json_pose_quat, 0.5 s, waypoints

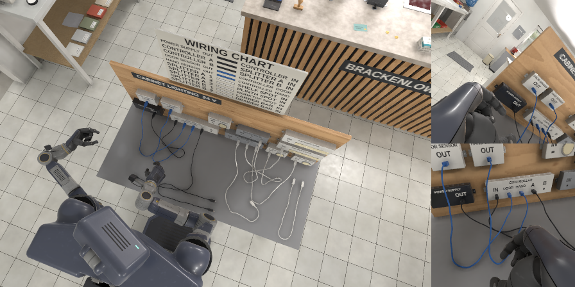R 367 161 80, 30 57 -77, 89 -46 1, 19, tips 15 23 124, 15 71 125, 7 43 74, -10 40 66, -21 39 59. L 401 446 180, 34 -93 -14, -94 -34 0, 19, tips 15 -23 124, 15 -71 125, 7 -43 74, -10 -40 66, -22 -39 59. Base. Camera 184 -248 1402, 30 10 -95, 33 -94 0
{"right": {"position": [0.367, 0.161, 0.080], "rotation": [0.175, -0.801, -0.491, -0.295], "gripper": 0.019, "thumb": [0.015, 0.023, 0.124], "index": [0.015, 0.071, 0.125], "middle": [0.007, 0.043, 0.074], "ring": [-0.010, 0.040, 0.066], "little": [-0.021, 0.039, 0.059]}, "left": {"position": [0.401, 0.446, 0.180], "rotation": [0.375, 0.618, -0.432, 0.539], "gripper": 0.019, "thumb": [0.015, -0.023, 0.124], "index": [0.015, -0.071, 0.125], "middle": [0.007, -0.043, 0.074], "ring": [-0.010, -0.040, 0.066], "little": [-0.022, -0.039, 0.059]}, "base": [0.000, 0.000, 0.000]}

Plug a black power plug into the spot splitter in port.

{"right": {"position": [0.295, 0.225, 0.048], "rotation": [0.228, -0.695, -0.633, -0.254], "gripper": 0.018, "index": [0.015, 0.070, 0.125], "little": [-0.021, 0.040, 0.059]}, "left": {"little": [-0.022, -0.039, 0.058]}}
